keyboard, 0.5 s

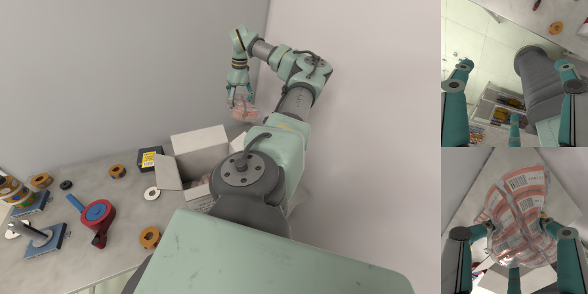R 71 370 671, -1 100 0, 54 0 -84, 62, tips 0 -39 147, 38 23 148, -30 16 147. L -357 237 -66, -1 100 0, 29 0 96, 142, tips 0 82 147, 71 -41 147, -71 -41 147. Base. Head -73 44. Camera 1481, 0 69 72, 100 0 0

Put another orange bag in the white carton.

R> a33 r1 s61 e19 x15
